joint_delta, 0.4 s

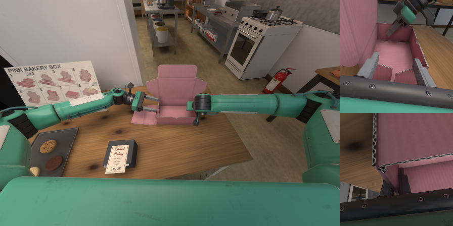R joints 80 39 -100 117 -141 75 -92, 595 -135 45, 59 0 -81, 0 100 0, 10. L joints 67 50 -87 96 -24 43 -98, 570 94 95, -4 -97 -26, -100 5 -7, 69. Torso joints 589. Base. Camera 128 3 574, 62 1 -78, 2 -100 0

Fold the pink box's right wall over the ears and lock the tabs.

R475489484472479484505497 L642486414447302696423472 B500500500
